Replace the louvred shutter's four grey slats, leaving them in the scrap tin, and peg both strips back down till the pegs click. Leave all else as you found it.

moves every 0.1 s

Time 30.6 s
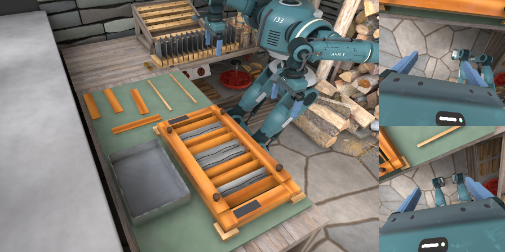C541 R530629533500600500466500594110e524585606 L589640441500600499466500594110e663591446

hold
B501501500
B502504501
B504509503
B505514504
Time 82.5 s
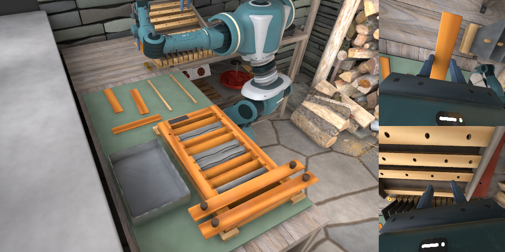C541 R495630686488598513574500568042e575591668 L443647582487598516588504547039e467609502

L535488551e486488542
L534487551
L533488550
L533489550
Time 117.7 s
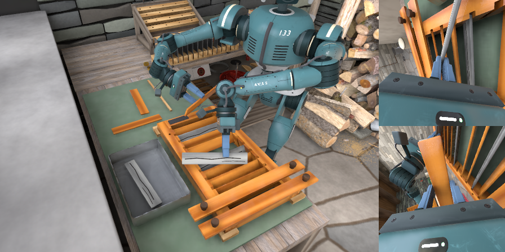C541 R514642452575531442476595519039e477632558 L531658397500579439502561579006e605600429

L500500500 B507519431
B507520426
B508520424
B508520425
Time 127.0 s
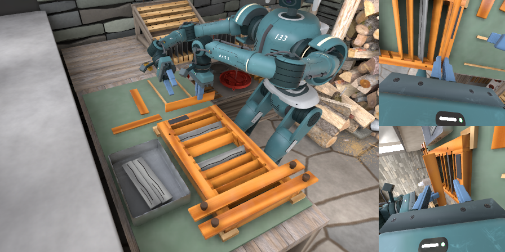C541 R485648475534548419473587540056e501628586 L514648462497600496454502589006e572590416

R461522485519509524500 L517513458473500489500e494488512
R460522485519509525500 L517513458473500489500
R460522487519509525500 L518512459473501489500
R460521487519509525500 L518511459474501489500
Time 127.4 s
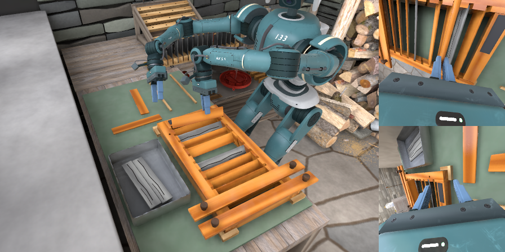C541 R469657470503575434453559565056e497618574 L521653445513590458458543580006e570587420

R460519487519509525500 L516513464479500491500
R460518487519509525500 L514516469484500494500
R462517489518509524500 L511517477491500497500
R465516490517508522500 L508515484496500498500
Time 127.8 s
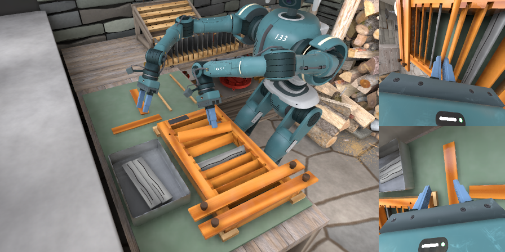C541 R452665465468584457447522582056e498611557 L527659431520576438463564567006e569590421

R474511492513506517500 L504509492e502501497
R483507494509504512500
R492503498504502506500
hold
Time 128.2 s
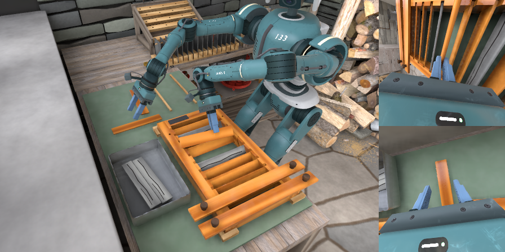C541 R444668462450582471450500587056e500611546 L528662429521575438464565567006e569590420

R500501500
hold
L501500501
L504502504
L507503506501501501500
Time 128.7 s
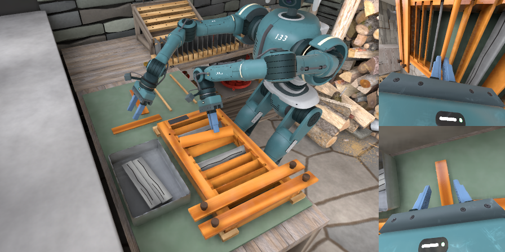C541 R444668462450582471450500587056e500611546 L528662430521575438464565567006e569590420

L509505504
L508505501
L507507498
L506507496
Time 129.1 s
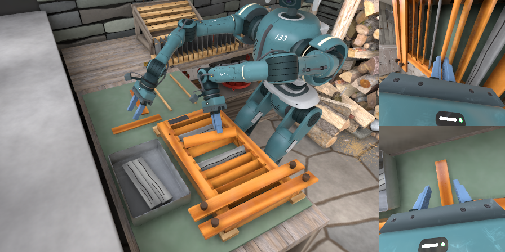C541 R444668462450582471450500587056e500611546 L532664431520576438464564568006e570591419

L505506496500499499500
L504504498
L503503499501498498500
L502504498502496496500
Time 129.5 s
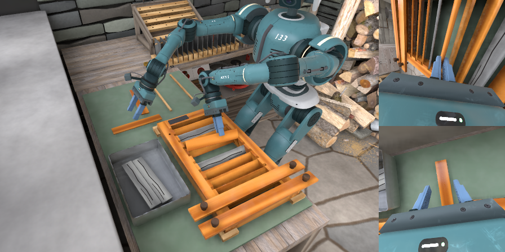C541 R444668462450582471450500587056e500611546 L533666430522576439464565567006e570592418

L502505497503495495500
L502506496502496496500
L503507495
L503510493501499499500
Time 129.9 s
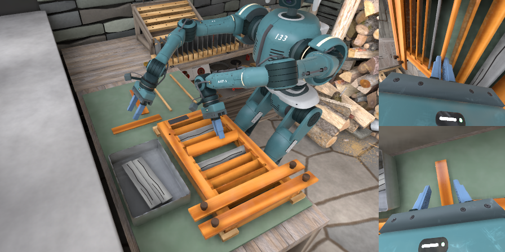C541 R444668462450582471450500587056e500611546 L534668428529576442464565567006e570594417

L504512491
L504513490
L505512490
L504511492
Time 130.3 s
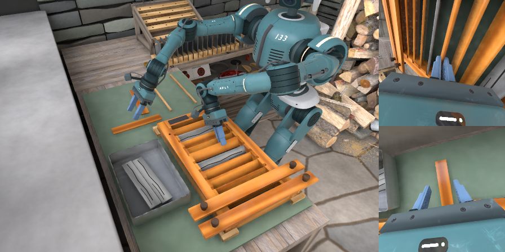C541 R444668462450582471450500587056e500611546 L536674423530577443464564567006e572597414

L503507495
hold
hold
L500502499500500500500
hold
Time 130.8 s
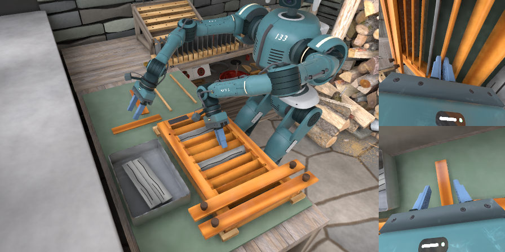C541 R444668462450582471450500587056e500611546 L536675423530576443464565567006e572598414

L500502499500500500514
hold
hold
L500499500
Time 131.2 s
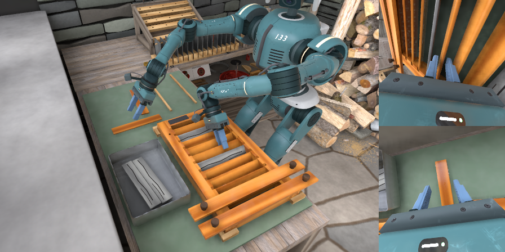C541 R444668462450582471450500587056e500611546 L536675422530576443464565567020e572598414

L500498501
L498494504
L495489508e496493506
L492482513e494488510
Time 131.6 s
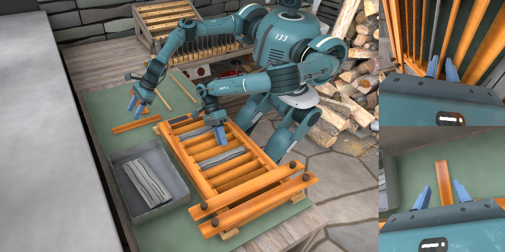C541 R444668462450582471450500587056e500611546 L535672425530576443464565567020e571596415

L492478516
L495476510
L500478499
L507490486
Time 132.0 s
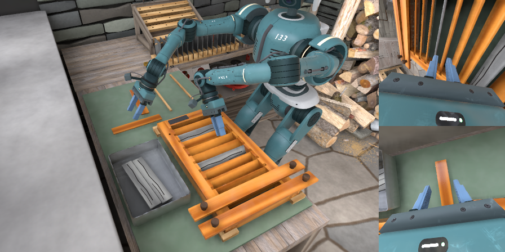C541 R444668462450582471450500587056e500611546 L534663427529576443464564567020e571591417

L512504478
L511511480
L507511487
L503507494
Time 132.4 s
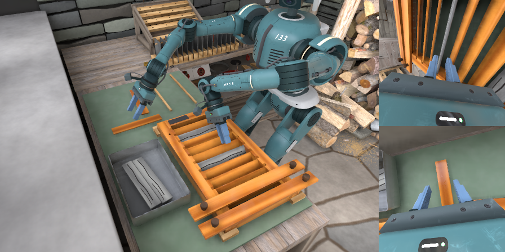C541 R444668462450582471450500587056e500611546 L537667420530576443464564567020e576592412

hold
L500501500
hold
R500501500 L500501499
R500506500500501500500 L502504497
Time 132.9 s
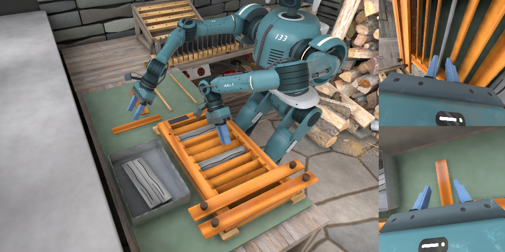C541 R444668462450582471450500587056e500611546 L537667420530576443464565567020e576593412

R500513501 L504509493
R500520501500502500500 L505513490
R499524502 L506515489
R500522501500502500500 L505514490e503505496
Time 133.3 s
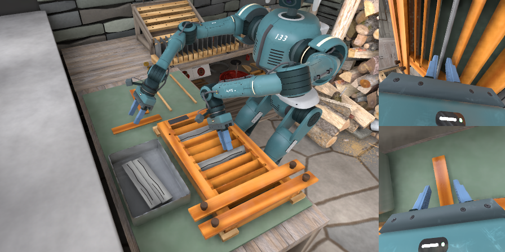C541 R444675462450582472452501588056e500614545 L539672416530576443464565567020e577595410

R500518501 L505511492e502502498
R500514500 L502506495
R500512500
R500507500
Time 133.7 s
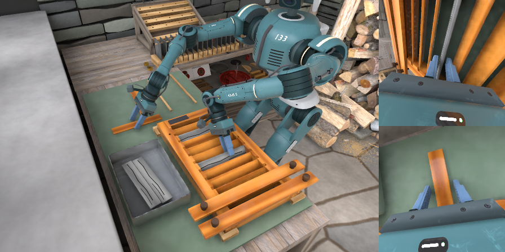C541 R444682463449582473453500588056e501618544 L541675414530576443464565567020e578596409

R500503500500500500460 L500500500500500500480
R500503500501500500460 L500500500
R500503500500500500460
R500503500500500500460
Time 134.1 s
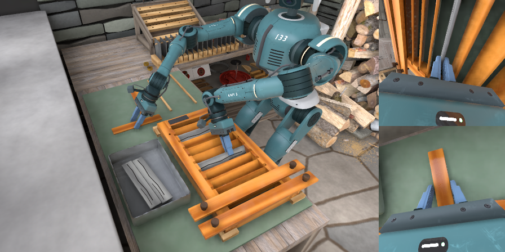C541 R444682462449581473453500588040e501618544 L541675414530576443464565567006e578596409

R499503502500500499460
hold
R500502501 L499499501
R500498501 L497494505
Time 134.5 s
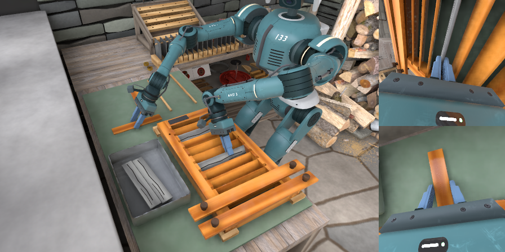C541 R444682463449582473453500588039e501618544 L541675414530576443464564567006e578596409

R500491501 L494487510
R499482501 L492480515
R500476500 L490476518
R501474500 L488474518500501500500
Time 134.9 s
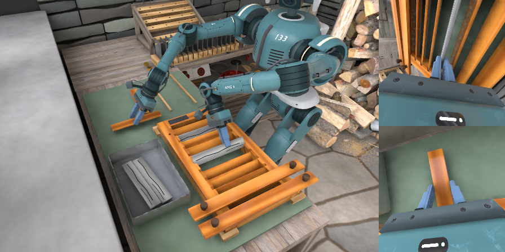C541 R444676463449582473453500588039e501615545 L538667419530576443464565567006e576593412

R500475500 L484476514500504500500
R500479500 L473483498500512500500
R500485500 L462491481500520500500e497494505
R500492500 L456497470501525499500e500497501
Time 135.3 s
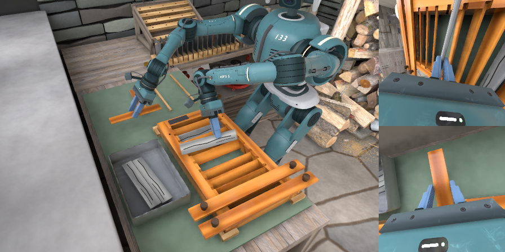C541 R444667463449582473453500588039e500610546 L527660419521576439475565572006e573589415

L453499466501529500500e502499498
L452501465500530500500e504503495
L451501464500530501500e504505494
L452501466501529500500e503508494
